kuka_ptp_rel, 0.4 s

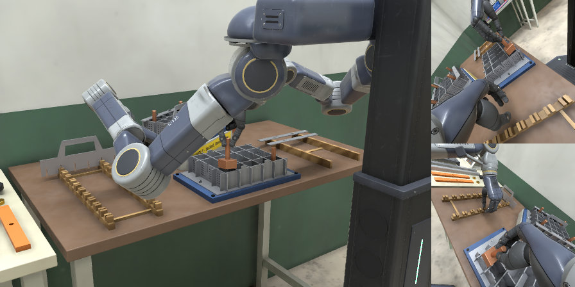R joints 17 60 -81 119 36 -86 65, 357 74 145, -7 17 -98, 87 49 2, 3, tips 15 38 124, 25 57 127, 5 54 125, -10 42 56, -21 40 56. L joints 57 51 -58 79 81 -101 -78, 458 270 77, 0 0 -100, 0 100 0, 19, tips 15 -30 124, 24 -64 125, 6 -64 125, -10 -41 66, -21 -39 59. Torso joints 611. Base. Camera -590 766 505, 79 -54 -30, -56 -83 0

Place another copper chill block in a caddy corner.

R: PTP_REL {A1 1.17, A2 -0.65, A3 -0.78, A4 -0.05, A5 -0.51, A6 1.06, A7 -0.80}
R: GRIP(0.0)
L: GRIP(18.9)
